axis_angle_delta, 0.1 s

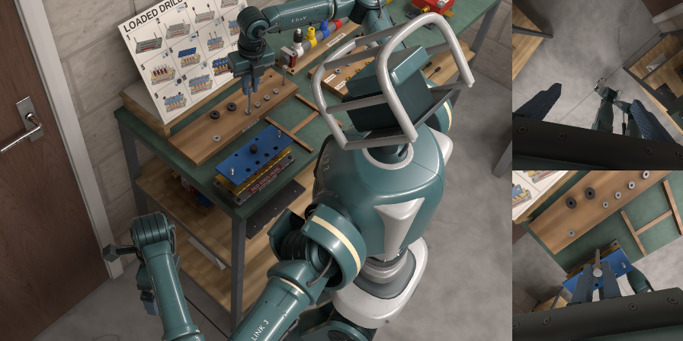R 456 -168 231, 0 0 -100, -51 -86 0, 15. L 302 382 186, 0 0 -100, 39 -92 0, 110. Base. Camera -129 747 1286, 31 -52 -79, -83 -56 4

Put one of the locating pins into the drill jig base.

right position: -1.7 5.1 -0.3; rotation: 0.54 0.45 0.71 0.7; gripper: 0.9
left position: 0.0 0.0 0.0
base: 0.0 0.0 0.0
